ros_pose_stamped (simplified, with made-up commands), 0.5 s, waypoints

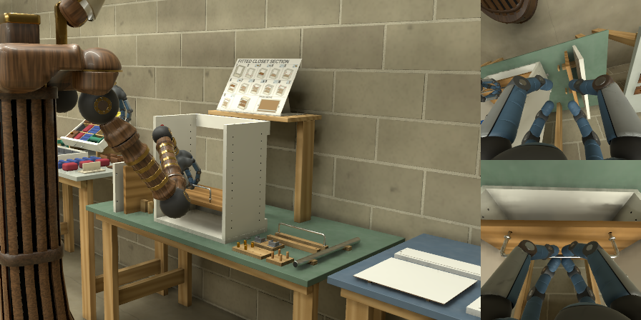R 618 168 216, 56 16 -81, 35 84 41, 14, tips 0 -19 176, 16 -1 176, 0 15 175, -15 0 176. L 423 551 459, 20 -1 -98, -69 71 -14, 50, tips 0 35 179, 35 0 179, 0 -35 179, -35 0 179. Base. Camera -459 -1976 726, 52 84 -16, 85 -52 2
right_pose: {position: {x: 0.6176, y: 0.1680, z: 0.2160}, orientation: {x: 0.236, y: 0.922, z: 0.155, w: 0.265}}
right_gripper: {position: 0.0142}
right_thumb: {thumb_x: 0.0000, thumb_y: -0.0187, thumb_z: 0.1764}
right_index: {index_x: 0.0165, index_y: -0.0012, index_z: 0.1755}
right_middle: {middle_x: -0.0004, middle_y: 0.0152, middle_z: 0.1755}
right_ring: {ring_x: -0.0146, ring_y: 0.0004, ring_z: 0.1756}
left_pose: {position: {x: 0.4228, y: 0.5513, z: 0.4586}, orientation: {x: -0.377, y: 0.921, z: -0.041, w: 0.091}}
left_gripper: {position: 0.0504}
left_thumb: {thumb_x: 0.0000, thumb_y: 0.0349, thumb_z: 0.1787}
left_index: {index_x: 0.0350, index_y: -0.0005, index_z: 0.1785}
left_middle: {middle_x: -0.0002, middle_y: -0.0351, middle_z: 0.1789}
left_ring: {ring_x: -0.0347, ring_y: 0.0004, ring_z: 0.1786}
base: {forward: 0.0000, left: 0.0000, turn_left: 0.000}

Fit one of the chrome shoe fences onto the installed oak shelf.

right_pose: {position: {x: 0.6178, y: 0.1683, z: 0.2042}, orientation: {x: 0.237, y: 0.922, z: 0.154, w: 0.265}}
right_gripper: {position: 0.0003}
right_thumb: {thumb_x: 0.0000, thumb_y: -0.0158, thumb_z: 0.1752}
right_index: {index_x: 0.0105, index_y: 0.0028, index_z: 0.1725}
right_middle: {middle_x: 0.0026, middle_y: 0.0121, middle_z: 0.1735}
right_ring: {ring_x: -0.0096, ring_y: -0.0024, ring_z: 0.1726}
left_pose: {position: {x: 0.4228, y: 0.5515, z: 0.4584}, orientation: {x: -0.377, y: 0.921, z: -0.041, w: 0.091}}
left_gripper: {position: 0.0503}
left_thumb: {thumb_x: 0.0000, thumb_y: 0.0348, thumb_z: 0.1787}
left_index: {index_x: 0.0351, index_y: -0.0004, index_z: 0.1785}
left_middle: {middle_x: 0.0000, middle_y: -0.0351, middle_z: 0.1782}
left_ring: {ring_x: -0.0342, ring_y: 0.0003, ring_z: 0.1787}
